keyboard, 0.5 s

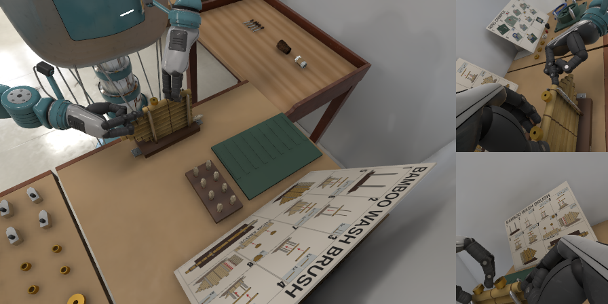R -166 454 384, 83 24 51, 54 -10 -83, 0, tips 21 44 80, 17 48 125, 6 43 75. L -82 432 450, 0 100 2, 9 -2 100, 25, tips 16 -29 125, 24 -70 125, 7 -66 126. Base. Camera 586, 7 84 54, 100 -9 0

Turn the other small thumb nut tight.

L> a1 f2 s2 k1 q49 x9 thumb -1 -5 0 index -2 7 1 middle 0 7 0
